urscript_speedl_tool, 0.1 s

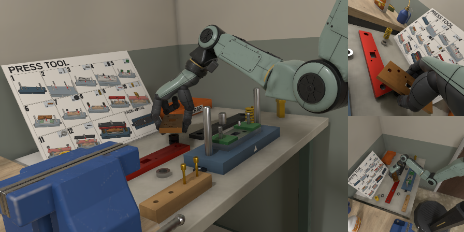R -21 254 887, -2 100 0, -100 -2 7, 35, tips 20 29 148, 31 86 150, 8 80 149, -13 52 67. Base. Camera 306, -2 24 97, 100 8 0

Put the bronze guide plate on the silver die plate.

speedl(in_tool([0.001, -0.001, -0.009, 0.00, 0.00, 0.00]), a=5)
rq_move(210)
set_thumb([0.000, 0.000, 0.000])
set_index([0.000, 0.000, 0.000])
set_middle([0.000, 0.000, 0.000])
set_ring([0.000, 0.000, 0.000])
set_base([0.000, 0.000, 0.00])
